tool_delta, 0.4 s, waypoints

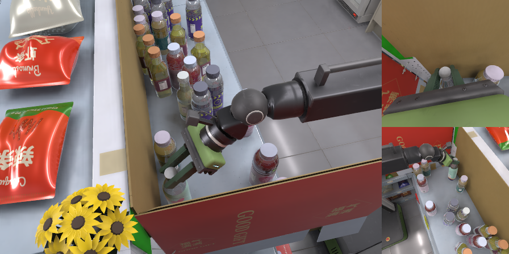R -105 600 278, -72 64 -26, -35 0 94, 30. Camera 809, -7 82 57, 100 9 0

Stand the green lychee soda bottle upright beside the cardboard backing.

R500500499500500500528
